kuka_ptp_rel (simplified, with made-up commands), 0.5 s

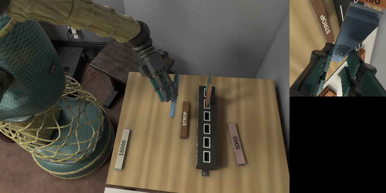R joints 147 2 37 118 -87 -70 41, 696 -82 123, 53 -58 -62, 52 -37 77, 24. Torso joints 470. Camera 768 -529 850, -18 50 -85, 98 20 -9

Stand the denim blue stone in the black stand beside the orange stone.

PTP_REL {A1 -1.03, A2 16.53, A3 1.40, A4 1.05, A5 -13.72, A6 16.75, A7 33.11}
GRIP(0.3)
